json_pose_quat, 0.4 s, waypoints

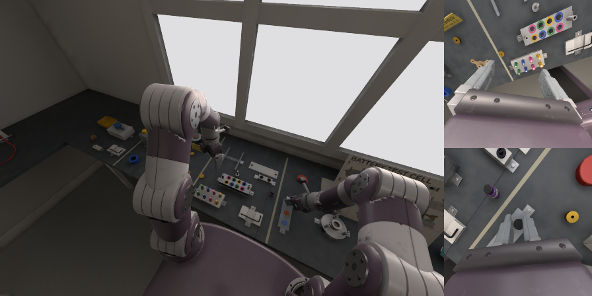R 440 -141 45, 29 33 -90, 75 -66 -1, 23. L 392 259 222, -1 0 -100, -54 -84 0, 94. Base. Camera 14 33 794, 60 28 -75, 42 -91 0
{"right": {"position": [0.440, -0.141, 0.045], "rotation": [0.096, -0.888, -0.400, -0.205], "gripper": 0.023}, "left": {"position": [0.392, 0.259, 0.222], "rotation": [0.001, 0.959, -0.284, -0.004], "gripper": 0.094}, "base": [0.000, 0.000, 0.000]}

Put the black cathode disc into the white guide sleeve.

{"right": {"position": [0.436, -0.192, 0.099], "rotation": [0.079, -0.915, -0.332, -0.213], "gripper": 0.021}}
